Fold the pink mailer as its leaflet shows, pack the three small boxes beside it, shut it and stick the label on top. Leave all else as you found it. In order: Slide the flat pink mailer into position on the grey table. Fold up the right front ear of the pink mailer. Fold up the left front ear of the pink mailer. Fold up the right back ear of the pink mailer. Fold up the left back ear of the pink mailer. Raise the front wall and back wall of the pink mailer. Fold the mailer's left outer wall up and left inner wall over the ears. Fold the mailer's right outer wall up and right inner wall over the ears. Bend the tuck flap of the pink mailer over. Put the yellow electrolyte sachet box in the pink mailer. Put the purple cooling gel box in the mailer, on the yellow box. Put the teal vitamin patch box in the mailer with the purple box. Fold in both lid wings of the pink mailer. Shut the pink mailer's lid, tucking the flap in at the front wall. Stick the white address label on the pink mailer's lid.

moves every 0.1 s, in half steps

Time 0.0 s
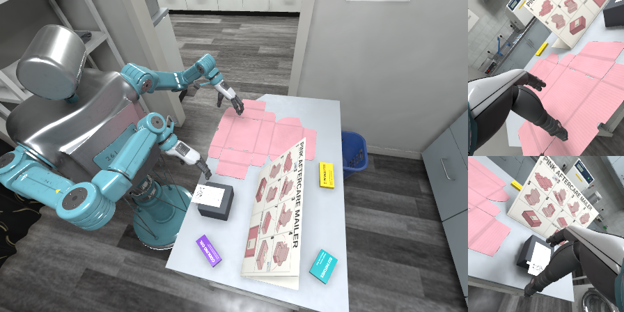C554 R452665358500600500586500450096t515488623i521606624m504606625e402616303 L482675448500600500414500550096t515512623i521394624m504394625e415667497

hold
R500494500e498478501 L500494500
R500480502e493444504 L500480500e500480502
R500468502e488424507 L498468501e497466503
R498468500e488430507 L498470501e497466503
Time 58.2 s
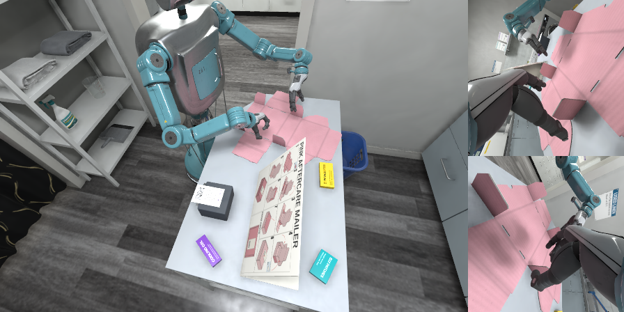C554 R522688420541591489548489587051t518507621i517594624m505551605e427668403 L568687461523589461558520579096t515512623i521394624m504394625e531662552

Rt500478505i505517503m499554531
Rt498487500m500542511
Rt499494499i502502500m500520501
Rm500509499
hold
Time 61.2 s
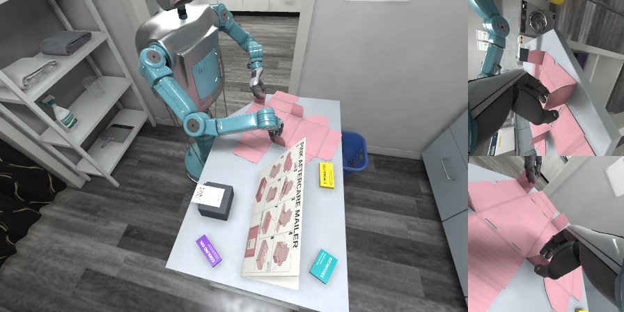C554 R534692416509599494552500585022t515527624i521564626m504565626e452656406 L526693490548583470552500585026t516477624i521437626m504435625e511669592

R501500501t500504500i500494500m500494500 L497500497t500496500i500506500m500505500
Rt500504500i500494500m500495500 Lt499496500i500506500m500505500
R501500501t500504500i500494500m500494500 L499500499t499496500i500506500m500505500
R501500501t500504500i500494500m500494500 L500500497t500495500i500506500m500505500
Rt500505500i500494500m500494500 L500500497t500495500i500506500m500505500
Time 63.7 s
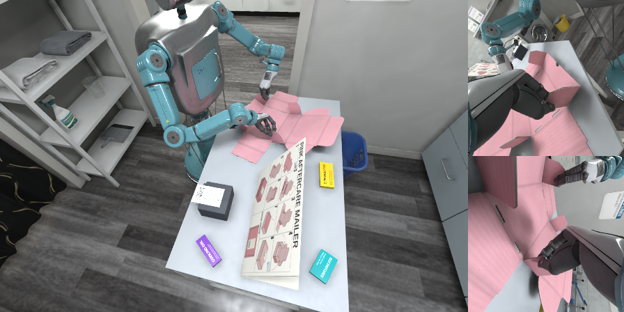C554 R529692421554578467553500585000t513539623i521550625m502550624e427671406 L531692484507600494553501585000t516462623i521451625m508451624e525667571

R476528512488500481500 L527526485518500527500
R476532512489500486500 L526530486518500524500
R477532511492500491500e459522518 L523530489515500519500
R486530505497500497500t506533483m502489494e476514515 L514528495508500511500
R496524501
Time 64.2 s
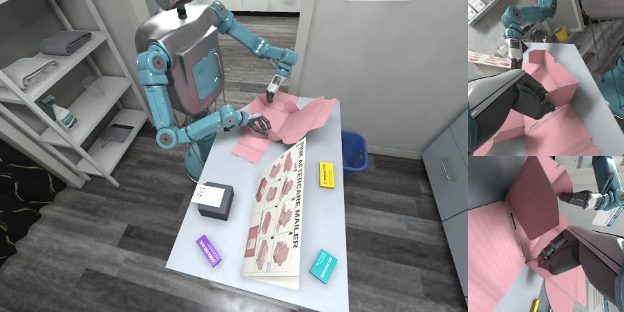C554 R525694424563568462553499585000t513539623i521550625m502550624e416676409 L536694481491599505552501585000t516462623i521451625m508451625e529665560

L500520503
R499520499500500506500
hold
hold
R493522498 L506524497504502501500
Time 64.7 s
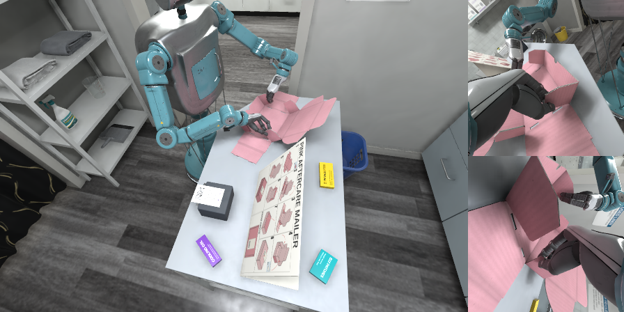C554 R525694424563567461553500585000t512539623i521550625m502550624e416676409 L536694481491599505552501585000t516462623i521451625m508451625e529665560

R487524501 L511528492504502504500
R484528504 L516532490
R483530505500502503500 L514532492
R481530507 L511532495503500500500
R484530507 L510532496
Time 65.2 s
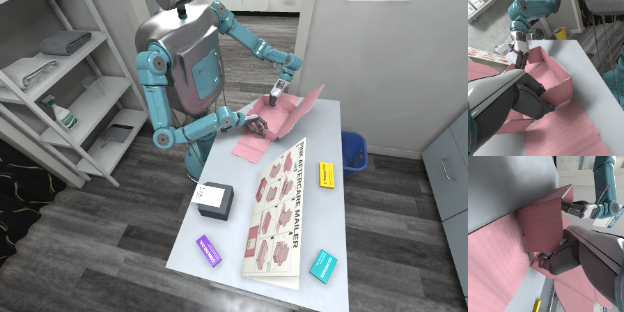C554 R521698426563567461553500585000t511539623i521550625m502551624e412677410 L539699478488599507553500585000t516462623i521451625m508450625e529664556

R489532505 L507530499
R493530504500502506500t509533483 L504526501
R496530501500504508500 L501520501
R499528501498506510500
R501528499497506508500
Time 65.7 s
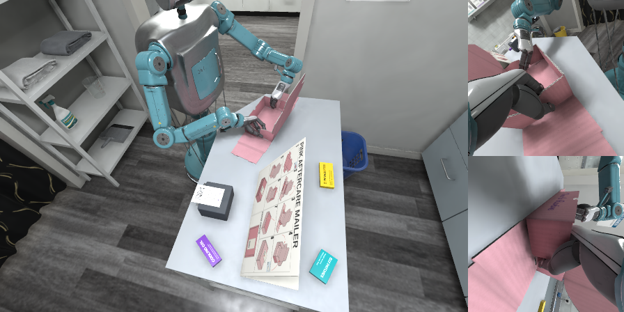C554 R520701427561568458555502583000t512539623i521550625m502550624e410678413 L540701478488599507552500585000t515462623i521451625m508450625e529664554

R501526499497506508500
R501522496
hold
hold
Lt502482493i498511495m498507496
L499510504t500499500i500501500m500501500
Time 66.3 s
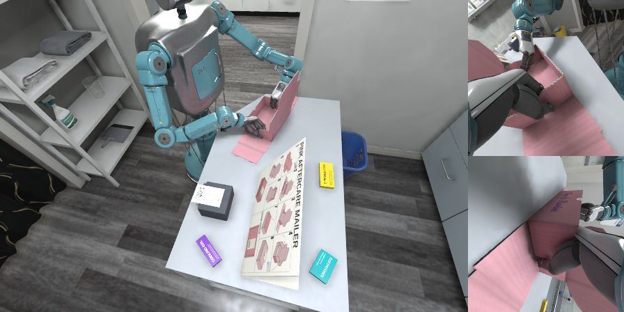C554 R520703427559568456557504582000t513539623i521550625m502550624e411679414 L540701478488599507552500585000t515462623i521451625m508450625e529664554

L500508503t500501500i500499500m500499500
L500504503499502499500t500501500i501498500m501498500
L497492503496502493500t500501500m501497500
R502516493501500504500 L496474504492500486500t500502500i500497500m501496500
L491448505485498476500t500508500i500486500m500490500
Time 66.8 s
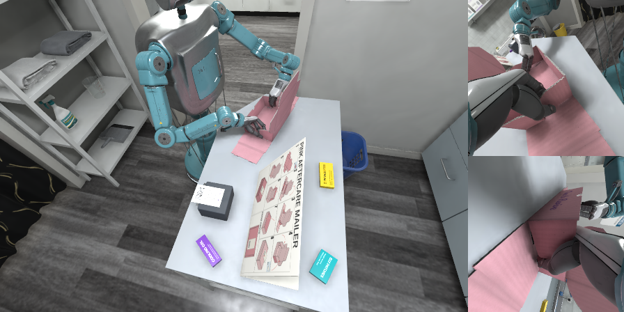C554 R520703427559568457556504583000t513539623i521550625m502550624e411679414 L540697479496600503553500585004t515466624i521448625m509446625e529665558

R502516493 L487426510477500467500t500509500m497490500
L485420528472508468500t500505500i500490500m497491500
Ri498475486 L486426549471516475500t500501500m497496500
R502516493504500501500 L493448576472524482500t500498500m498498500e480492597
R500514492508500500500 L502474598471530487500
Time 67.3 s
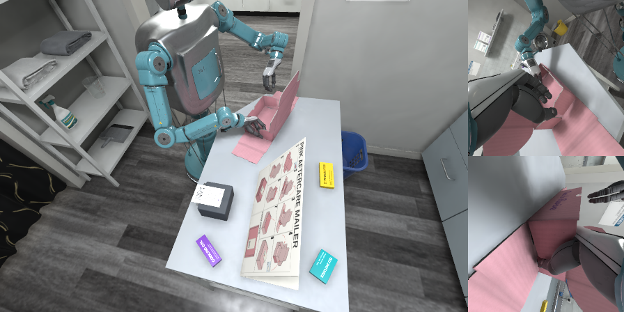C554 R520703427559568457556503583000t513539623i521550625m502550624e411679414 L537680489518596478562506578021t515472624i521436625m505436625e527663577

R499514490514502495500 L509498608472530491500
R497514491520500492500 L515514608475528491500
R497514491523500489500 L521530602476526490500
R497514491524500488500 L526546597478526491500e442492567
R497516491521500491500 L534562584480522491500
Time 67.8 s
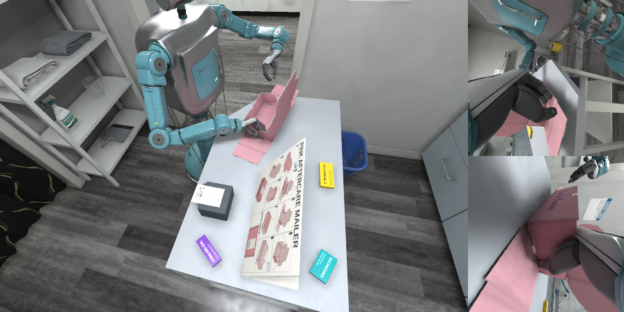C554 R520702427566568469556483581000t512539623i521550625m502551624e406678412 L541684516518585451581516557020t515471624i521436625m505436625e512658605

R499516493516500493500 L537570567485518493500
L523550539492510497500
hold
hold
R500516497
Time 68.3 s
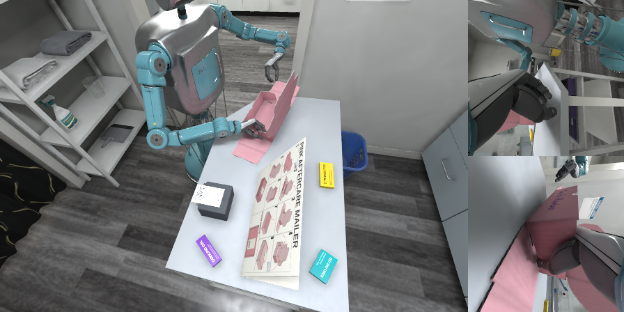C554 R519702426568568473555476580000t512539623i521550625m502551624e404677410 L546693525516581443586518549020t515471624i521436625m505436625e508660606

hold
hold
L504502499
hold
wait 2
L503500480510496485500t500506500i500493500m499493500
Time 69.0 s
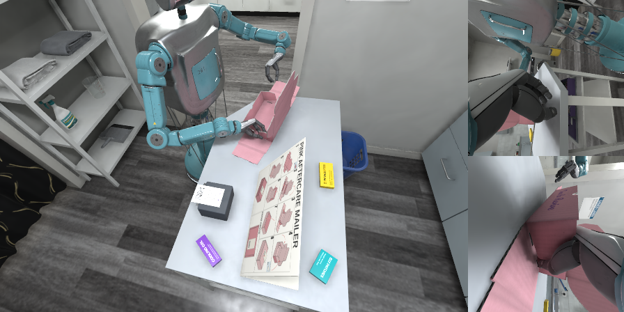C554 R519702426568568473555476580000t512539623i521550625m502551624e404677410 L546693525516581443586517549020t515471624i521436625m505436625e508660606

L508498462518492472500t500512500i500488500m499488500
L519496454512494478500t500515500i500485500m500485500
L531498454502498493500
R503516503496500504500 L536502457490498504500
R504516504489502508500 L538504461481496510500m500498500
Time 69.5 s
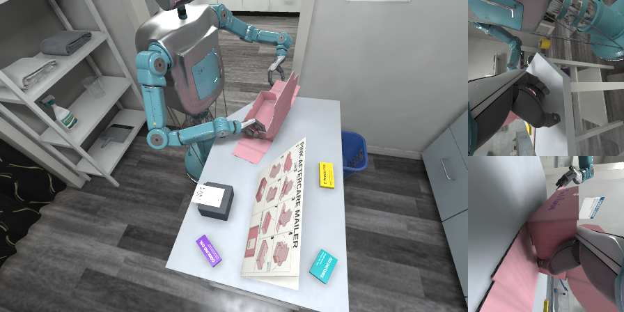C554 R520702426568568472556478580000t512539623i521550625m502551624e404677411 L552693514528581449585504553050t515486624i521420625m505420625e514662600

R507518510480504514500 L536504468473492515500
R510520516473506518500 L533504474466490519500
R511522517467506521500 L530504474464488518500m499499500
R508526517467506521500 L526496467469484516500
R505526511478504515500 L515468458483482508500
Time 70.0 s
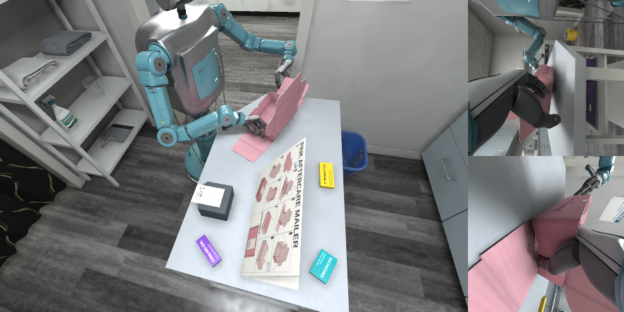C554 R522702429557566451561505579000t514537624i520550625m502547623e413682419 L560693505522567429577532555051t515487624i521420625m504421625e512670590

L505442451497480500500
L493434443507482496500
R494526500499500504500 L483440436509486495500m499498500
L473454434510488493500
L467470434509490495500
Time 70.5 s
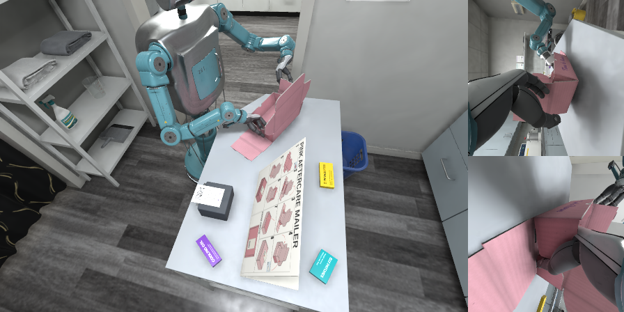C554 R522702429555566448562509578000t515537624i520550625m503547623e415683420 L557678490535569436569527567052t515487624i521420625m504419625e516669587

R494524500 L466488436507492496500
L466504439506494497500
L468516447506496500500
L473528451506496503500i500495501m500501500
L475538457507496504500i500493501
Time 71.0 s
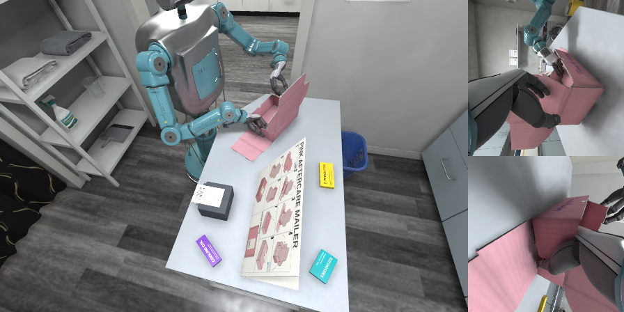C554 R522703429554566448562510578000t514537624i520550625m502548623e415683420 L549679476540572443565522573050t515487624i521425624m504419625e518672578

L481544463510496504500i500493501m501501500
L486546471517490503500i500493501
L489544477524484499500
L492536483530480494500
L495538486531480495500i501498500
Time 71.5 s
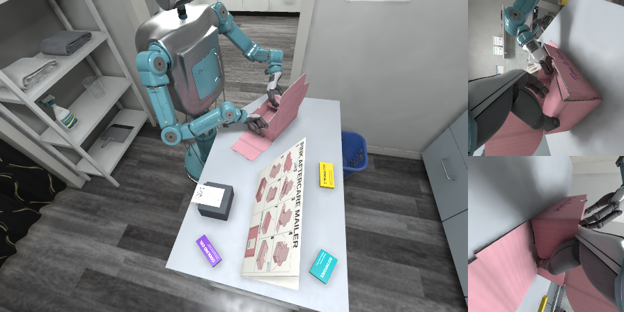C554 R522703429554566448562511578000t514537624i520550625m502548623e416683420 L546689470546580461556508582059t511492624i520416626m504420625e517674570

L502542490523486500500t504489500i501505499m500502500
L506544494513494507500t504485500i500507499m500503500
L504534499t504484500
Lt503484499i500504500
Li501504500m500501499
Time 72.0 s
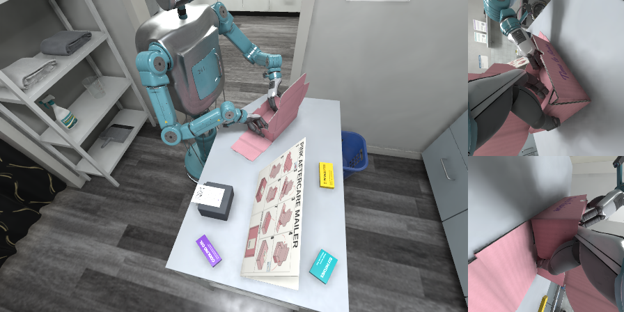C554 R522703429554566448562510578000t514537624i520550625m502548623e416683420 L547696469547584472550500586054t512490624i520421625m504422625e517675566

Lt504484499i501505500m500501499
Lt504483499m500501500
L499510496t504486499i500504500
Lt504488499i500502500m500499500
L507510493501506501500t504491500i500500501m500498500
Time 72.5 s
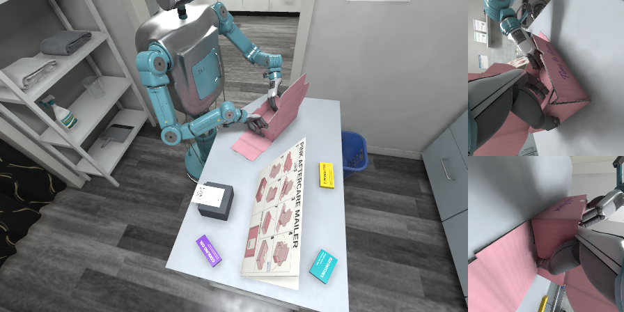C554 R522703429554566448562510578000t514537624i520550625m502548623e416683420 L547696469546584472551500586053t512490624i520421625m504423625e517675566

L520512489501512501500t503493500i501499500
L531512484501516501500t502494500i501498500m500498500
L537510484501518501500t499494500i500501500
L538506485500518500500t499491500i500506500m500502500
L537504487499516499500t499489500i499508500m500505500
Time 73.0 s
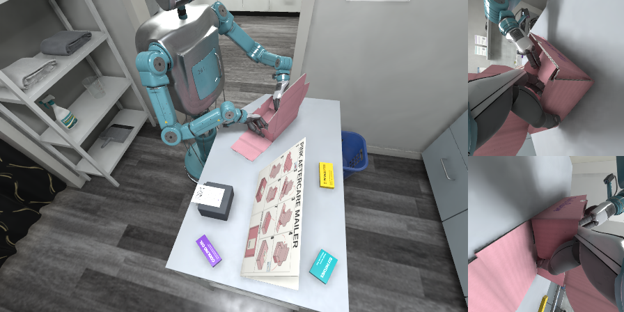C554 R522703429554566448562510577000t514537624i520550625m502548623e416683420 L553697466541585467562501578054t514487624i521417625m505418625e523671561

L530502491500512497500t499490499
L521500496t499493499i499507500m500505500
Lt499495500i499506500m500504500
Lt499498500i499505500
Lt499499500i499504500m499503500
L516504499500500500500t499490499i499512499m499509499
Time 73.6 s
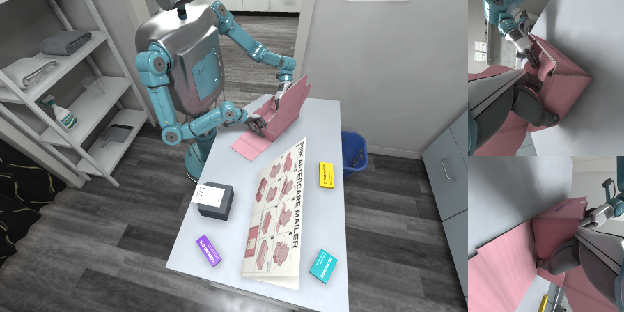C554 R522703429553567447563511577000t514537624i520550625m502548623e416683421 L555698464539585464567500574052t514484624i522416626m505418625e524669559

L520508498501502501500t500478495i499521496m499514497
L521510496501504501500t500475494i499524496m500515497
L523510495503504500500t501473493i498525495m501517496
L523512495503502500500
L520514500t501473493i497525495
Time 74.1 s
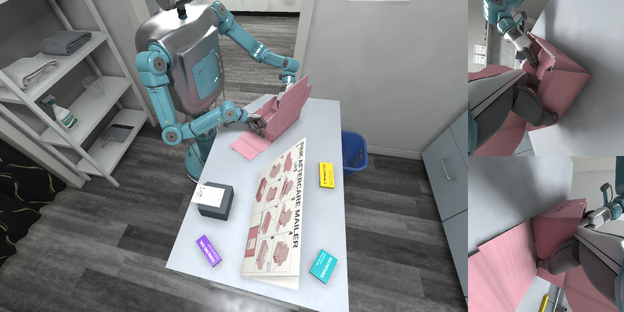C554 R522703429552567447564511576000t514537624i520550625m502547623e417683421 L557699463537586463570500571046t513480624i523419625m504419625e526668556

L520516503501500501500t501472492m501517496
L518518505t502472492i498526494m501518496
L518520505t505469490i498525495m500515497
L518522505504498501500t505468490
L520522506
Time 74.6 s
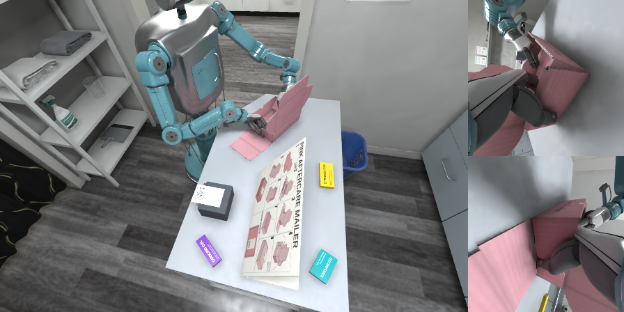C554 R522703429552567447564511576000t514537624i520550625m502547623e417683421 L558699463535586463571502571045t512478623i523419625m503418624e526668556

L520520506
L521518507503498497500
L522518509
L522516509501496499500
L524514510
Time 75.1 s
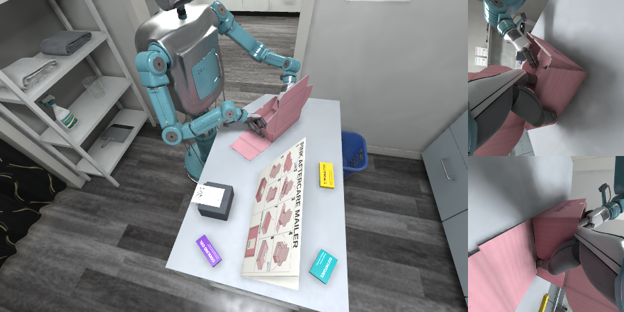C554 R522703429552567447564511576000t514537624i520550625m502547623e417683421 L558699463536585462571502570045t512477623i522417626m503417624e526668557

L524514510503496497500
L525512512
L525512512501496496500
L525510512499496496500
L525510512496496493500
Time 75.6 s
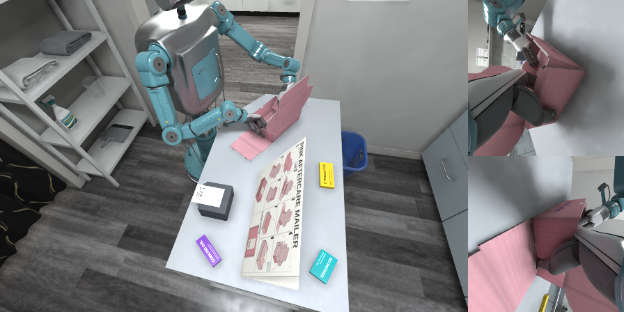C554 R522703429552567447564511576000t514537624i520550625m502548623e417683421 L559699464537584460571502570044t513474623i523415625m503415625e526668558

L524510513496496490500
L524508513497494491500
hold
hold
L522508509
L518504507501498499500
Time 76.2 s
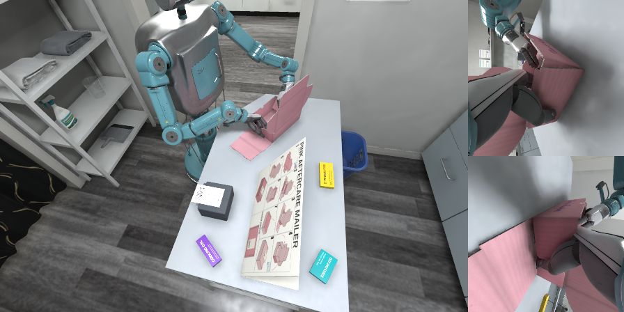C554 R522703429552567447564511576000t514537624i520550625m502548623e417683421 L559699464541581457571501570044t513474622i523414625m503415625e524670560

L517500506
L513496504500498500500
L510492502
hold
hold
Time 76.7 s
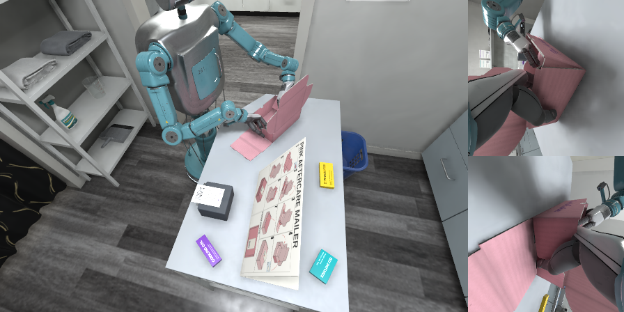C554 R522703429552567447564511576000t514537624i520550625m502547623e417683421 L559698464540581457571501570044t514475623i523414626m503417625e525669560

L511500503
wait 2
L510500502t502485497i498516499m501508499
L508498500t500499500i500500501m500500501
L507498502500500500500t500499500i500501500m500500501
L506498500t500499500i500501500m500501500
L506500497t501499501i497502500m501502499
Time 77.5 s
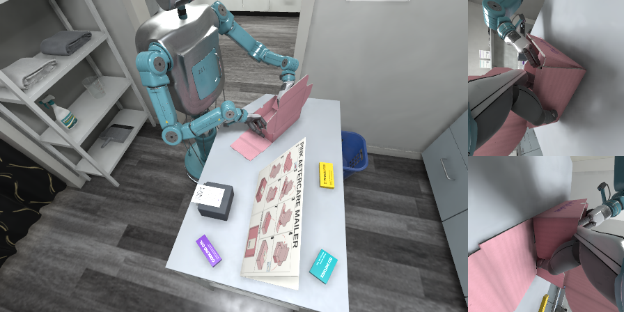C554 R522703429552567447563511577000t514537624i520550625m502547623e416683421 L559698464540581457571501570048t514476623i524411626m503416626e525669560

Lt502492499i497507500m501505499
L507502496501500501500t502483497i497512500m501507499
L509502495503502503500t502478494i499516499m501509498
L510502493504502501500t501480494i499514499
L509502492504500501500t501484496i499513500m500507499
